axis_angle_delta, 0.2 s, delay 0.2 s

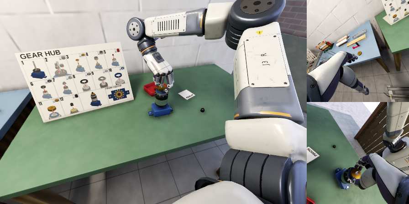R 454 -333 1002, 0 0 -100, -99 -16 0, 31, tips 16 23 124, 24 69 125, 6 69 125, -10 40 60, -21 40 55. L 376 500 1089, 0 0 -100, -100 0 0, 96, tips 15 12 123, 21 -106 124, 4 -106 125, -13 -107 122, -28 -104 102. Base. Head -36 41. Camera 119 -49 1292, 62 -44 -65, -58 -81 0

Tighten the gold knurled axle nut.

right position: 0.0 0.0 0.0; rotation: 0.00 0.00 -1.00 44.1; gripper: 1.6; thumb: 0.1 2.1 -0.6; index: -0.1 -0.9 -0.3; middle: 0.0 -1.1 -0.4; ring: 0.0 0.0 -0.2; little: 0.0 0.1 -0.3
left position: 0.0 0.0 0.0
base: 0.0 0.0 0.0
